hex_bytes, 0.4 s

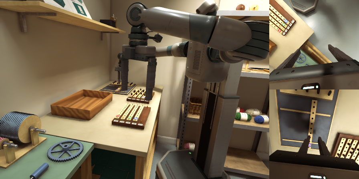R -113 360 1567, 1 100 -1, 97 -1 -24, 36. L 12 163 573, 0 100 0, 64 0 -77, 128. Base. Camera 1229, 1 26 97, 100 -5 0

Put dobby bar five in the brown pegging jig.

90676F865800800800B868027FC7FE800800800000800800800
